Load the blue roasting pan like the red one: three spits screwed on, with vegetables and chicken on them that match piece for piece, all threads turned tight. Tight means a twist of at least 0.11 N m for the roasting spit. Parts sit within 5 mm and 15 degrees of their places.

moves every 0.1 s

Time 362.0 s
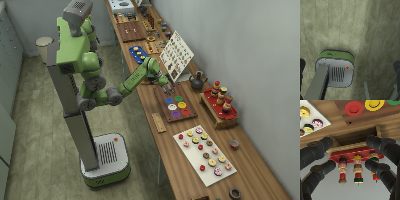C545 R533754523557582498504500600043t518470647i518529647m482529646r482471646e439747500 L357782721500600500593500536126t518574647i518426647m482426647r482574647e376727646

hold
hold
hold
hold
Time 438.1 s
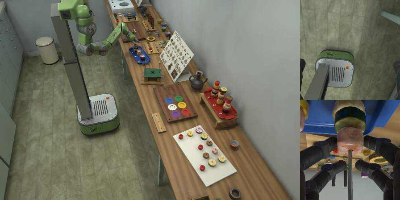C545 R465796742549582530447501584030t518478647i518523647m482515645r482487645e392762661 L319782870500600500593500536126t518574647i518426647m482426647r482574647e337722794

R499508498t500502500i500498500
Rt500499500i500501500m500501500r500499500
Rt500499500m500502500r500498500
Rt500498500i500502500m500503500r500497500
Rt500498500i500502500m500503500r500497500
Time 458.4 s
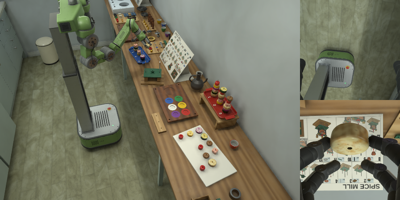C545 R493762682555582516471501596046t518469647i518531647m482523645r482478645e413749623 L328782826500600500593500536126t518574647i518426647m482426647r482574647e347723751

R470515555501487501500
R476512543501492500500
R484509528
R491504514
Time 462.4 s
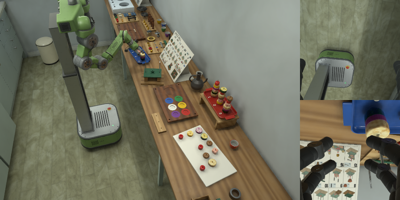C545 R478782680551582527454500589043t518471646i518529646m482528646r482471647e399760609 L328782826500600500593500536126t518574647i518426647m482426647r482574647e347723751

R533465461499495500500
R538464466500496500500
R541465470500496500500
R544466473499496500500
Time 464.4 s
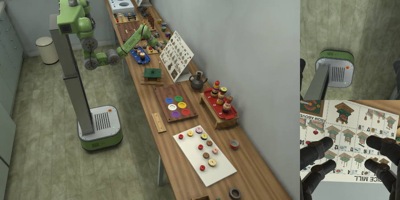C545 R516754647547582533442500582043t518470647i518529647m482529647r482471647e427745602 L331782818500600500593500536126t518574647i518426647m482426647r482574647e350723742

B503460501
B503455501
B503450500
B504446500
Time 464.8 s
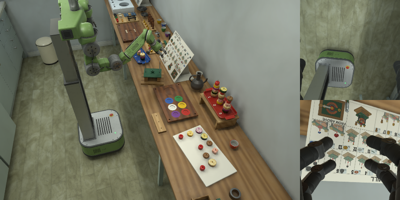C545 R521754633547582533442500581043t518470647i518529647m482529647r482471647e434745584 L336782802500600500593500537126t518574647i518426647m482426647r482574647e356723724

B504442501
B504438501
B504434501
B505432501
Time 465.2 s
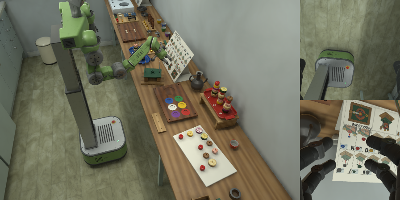C545 R531754605547582533442500581043t518470647i518529647m482529647r482471647e443745559 L346782774500600500593500537126t518574647i518426647m482426647r482574647e365723699

B505430501
B505429500
B505428501
B505427501
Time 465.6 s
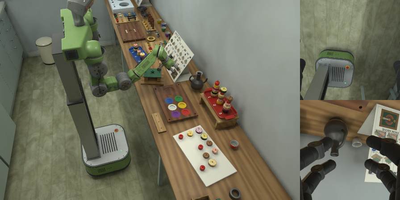C545 R542754576546582533442500581043t518470647i518529647m482529647r482471647e453745531 L356781745500600500593500537126t518574647i518426647m482426647r482574647e375723670

R499499499 B505426501
B505428501
B505430501
B504431500
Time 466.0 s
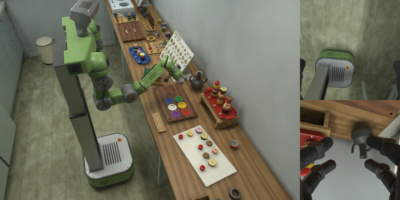C545 R552754550546582533441500581043t518470647i518529647m482529647r482471647e464745501 L365781718500600500593500537126t518574647i518426647m482426647r482574647e386723640

B504433500
B505436501
B505440501
B504444501
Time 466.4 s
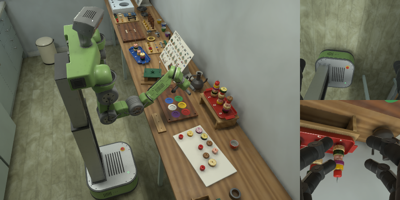C545 R563754520546582533441500581043t518470647i518529647m482529647r482471647e474745475 L376781688500600500593500537126t518574647i518426647m482426647r482574647e395723614

B503448501
B503453501
B503458500
B502464500
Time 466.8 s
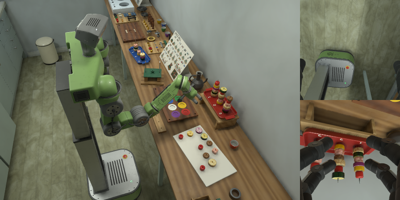C545 R569754503546582534441500581043t518470647i518529647m482529647r482471647e482745455 L382781670500600500593500538126t518574647i518426647m482426647r482574647e402723594

B502469500
B502475500
B501481500
B501488501
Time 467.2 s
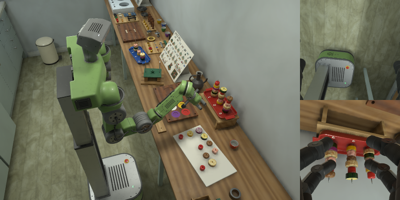C545 R574754490546582534441500581043t518470647i518529647m482529647r482471647e485745444 L387781658500600500593500538126t518574647i518426647m482426647r482574647e406723584

B501494501
hold
hold
hold
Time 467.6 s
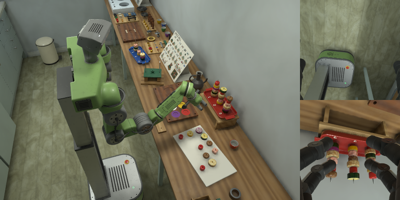C545 R574754489546582534441500581043t518470647i518529647m482529647r482471647e486745443 L387782657500600500593500538126t518574647i518426647m482426647r482574647e407723582

hold
hold
hold
hold
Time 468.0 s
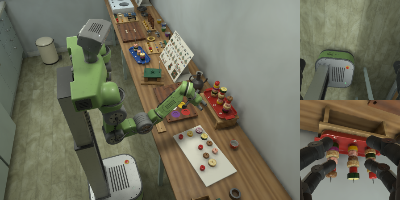C545 R574754489546582534441500581043t518470647i518529647m482529647r482471647e486745443 L387781657500600500593500538126t518574647i518426647m482426647r482574647e407723582

hold
hold
R505508490500499500500
R511519478500498500500
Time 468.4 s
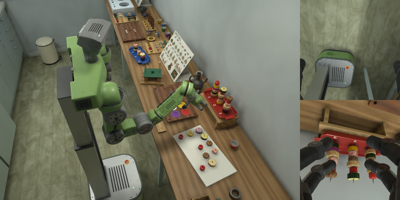C545 R575754489546582534441500581043t518470647i518529647m482529647r482471647e486745442 L387782657500600500593500538126t518574647i518426647m482426647r482574647e407723582

R518530467500496500500
R524538459501495500500
R526542455501495500500
R526542454500496499500
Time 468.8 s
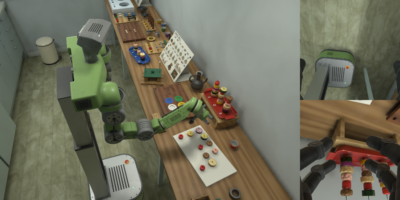C545 R585771472543582537435499576043t518470647i518529647m482529647r482471647e489751435 L387782657500600500593500538126t518574647i518426647m482426647r482574647e407723582

R526542455500496499500
R526542455500495499500
R526541456500495499500
R525539457499496499500
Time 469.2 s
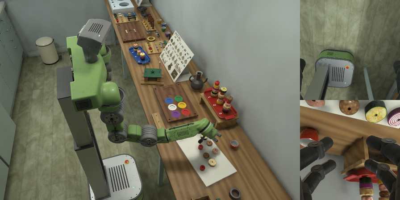C545 R596789453540582541430499571043t518470647i518529647m482529647r482471647e495755428 L387782657500600500593500538126t518574647i518426647m482426647r482574647e407723582

R519531466499497499500
R512521476
R506510488
R501502496500500500500
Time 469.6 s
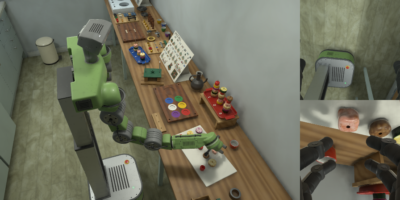C545 R602799442540582542427500569043t518470647i518529647m482529647r482471647e501755424 L387782657500600500593500538126t518574647i518426647m482426647r482574647e407723582

hold
hold
R503512503
R507524506t500503500i500497500m500497500r500503500
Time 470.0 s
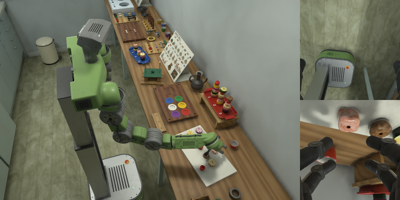C545 R602801443539582542427500569043t518470647i518529647m482529647r482471647e501755424 L387782657500600500593500538126t518574647i518426647m482426647r482574647e407723582

R506527504t500509500i500492500m500491500r500509500
R502525501t500507500i500494500m500494500r500506500
R499515500t500505498i500493498m500493498r500507498
R498505499t500504498i500492498m500494498r500507498
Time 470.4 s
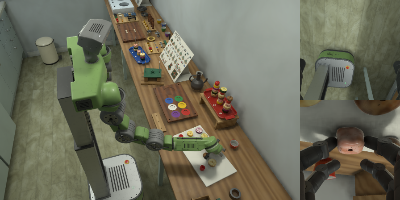C545 R604811444539582542427500569032t518477647i518524647m482522646r482478646e503757424 L387782657500600500593500538126t518574647i518426647m482426647r482574647e407723582

Rt500506498i500491498m500494498r500507498
hold
Ri500493499
Ri500493498m500499500
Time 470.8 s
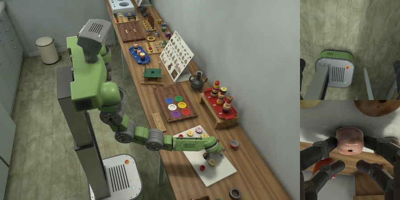C545 R604811444539582542427500569030t518478646i518523647m482516644r482485645e503757424 L387782657500600500593500538126t518574647i518426647m482426647r482574647e407723582

R499497499
R499486500
R497473503
R488462516500502500500
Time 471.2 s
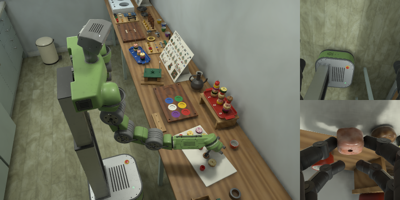C545 R603803446540582541428500569030t518478646i518523646m482516644r482485645e502756425 L387782657500600500593500538126t518574647i518426647m482426647r482574647e407723582

R478457530500504500500
R471457540500505500500
R468459545500505500500
R468461547500505500500
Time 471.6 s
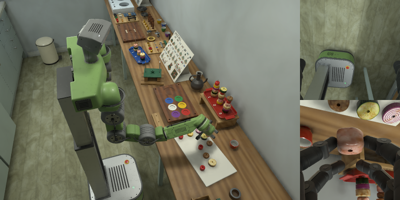C545 R593787461543582538433501574030t518478646i518523646m482516644r482485645e492756432 L387782657500600500593500538126t518574647i518426647m482426647r482574647e407723582

R468461547501505501500
R468462546501505501500
R467462546501506501500
R467461547500506500500
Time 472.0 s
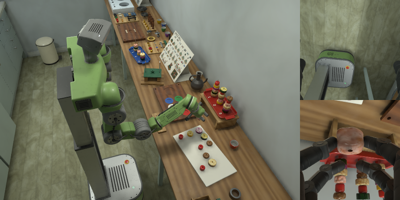C545 R578769484546582534440501580030t518478646i518523646m482516644r482485645e484753439 L387782657500600500593500538126t518574647i518426647m482426647r482574647e407723582

R467461547500505500500
R468462546501505501500
R470465542501505501500
R477472532500504500500
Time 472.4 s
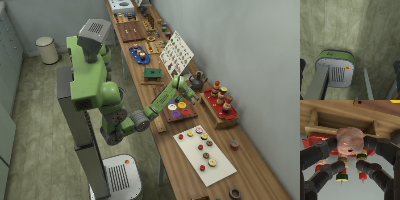C545 R565753504549582530447501585030t518478646i518523646m482516644r482485645e482746448 L387782657500600500593500538126t518574647i518426647m482426647r482574647e407723582

R484481521500502500500
R492490510
hold
R499499498
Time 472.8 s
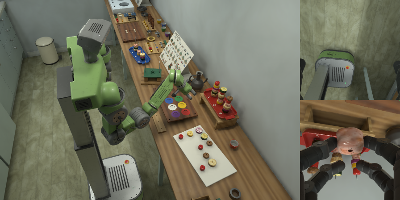C545 R562750508549582529448501585030t518478646i518523646m482516644r482485645e481743451 L387782657500600500593500538126t518574647i518426647m482426647r482574647e407723582

hold
hold
B500502500
B500506500
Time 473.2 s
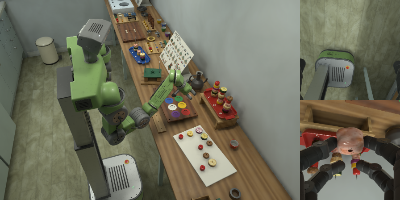C545 R562750508549582530448501585030t518478646i518523646m482516644r482485645e481743451 L387781657500600500593500538126t518574647i518426647m482426647r482574647e407723582

B499511500
B499515500
B499519500
B498523500
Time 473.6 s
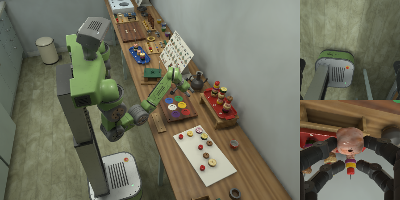C545 R560750515549582530448501585030t518478646i518523646m482516644r482485645e479743457 L384782664500600500593500538126t518574647i518426647m482426647r482574647e405723588

B498527499
B498531499
B498535500
B497538500
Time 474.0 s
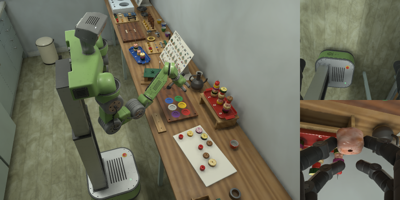C545 R556750526549582530448500585030t518478646i518523646m482516644r482485645e474743470 L380781675500600500593500538126t518574647i518426647m482426647r482574647e400723600

B497542499
B497544499
B496548500
B496550500
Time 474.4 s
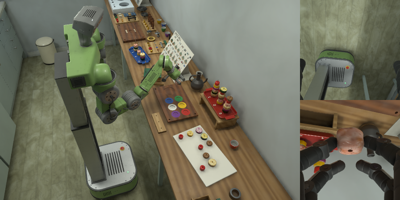C545 R548750546549582529448501585030t518478646i518523646m482516644r482485645e467743487 L373782696500600500593500538126t518574647i518426647m482426647r482574647e393723618

B496552499
B496554499
B496556500
B496558500
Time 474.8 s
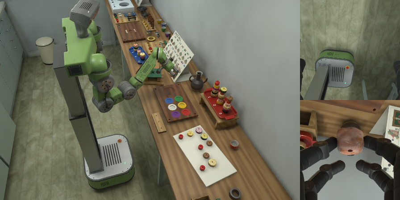C545 R539750569549582529448501586030t518478646i518523646m482516644r482485645e459743509 L364782718500600500593500537126t518574647i518426647m482426647r482574647e385723641

B496558499
B496559499
B496560500
B496561500
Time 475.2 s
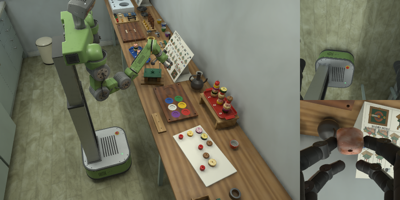C545 R530750593549582529448501586030t518478646i518523646m482516644r482485645e450743534 L356782743500600500593500537126t518574647i518426647m482426647r482574647e376723665

B496560499
Rt500504499i500492497 B496559499
B496559499
B496558499
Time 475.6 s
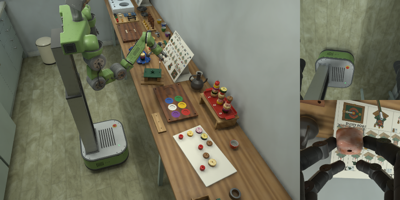C545 R523750614549582529449501586030t518477646i518523646m482516644r482485645e441743558 L348782764500600500593500537126t518574647i518426647m482426647r482574647e368723689

B496557499
B496555500
B496553500
B496551500
